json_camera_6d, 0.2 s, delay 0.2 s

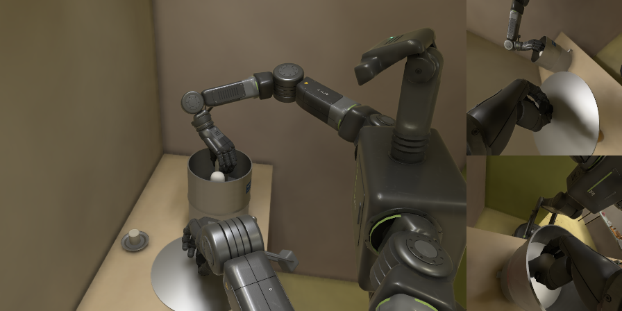R -37 32 1154, -4 84 54, 84 33 -44, 35, tips 16 23 124, 21 73 125, 4 73 125, -12 68 122, -27 71 109. L -56 206 692, -37 74 57, -2 60 -80, 18, tips 14 -32 124, 21 -64 125, 5 -66 125, -12 -60 122, -28 -63 110. Base. Camera 854, 4 -84 -54
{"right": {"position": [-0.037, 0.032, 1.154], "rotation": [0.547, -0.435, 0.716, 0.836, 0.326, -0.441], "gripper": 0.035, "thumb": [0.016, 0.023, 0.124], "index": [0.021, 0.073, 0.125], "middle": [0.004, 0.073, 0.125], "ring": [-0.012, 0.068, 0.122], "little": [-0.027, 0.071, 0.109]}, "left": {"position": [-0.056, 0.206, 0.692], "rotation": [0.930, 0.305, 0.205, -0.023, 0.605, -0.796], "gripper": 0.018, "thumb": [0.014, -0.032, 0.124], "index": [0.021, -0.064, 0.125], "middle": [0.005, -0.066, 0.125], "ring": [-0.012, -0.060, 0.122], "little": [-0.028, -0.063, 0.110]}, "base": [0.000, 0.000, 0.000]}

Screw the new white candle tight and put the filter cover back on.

{"right": {"position": [-0.035, 0.033, 1.153], "rotation": [0.986, -0.045, 0.158, 0.157, 0.539, -0.828], "gripper": 0.020, "thumb": [0.021, 0.066, 0.104], "index": [0.020, 0.049, 0.118], "middle": [0.004, 0.059, 0.120], "ring": [-0.012, 0.068, 0.122], "little": [-0.027, 0.071, 0.109]}, "left": {"position": [-0.056, 0.205, 0.691], "rotation": [0.930, 0.305, 0.206, -0.022, 0.606, -0.795], "gripper": 0.003, "thumb": [0.016, -0.043, 0.121], "index": [0.021, -0.054, 0.123], "middle": [0.005, -0.064, 0.124], "ring": [-0.012, -0.060, 0.122], "little": [-0.028, -0.063, 0.110]}, "base": [0.000, 0.000, 0.000]}
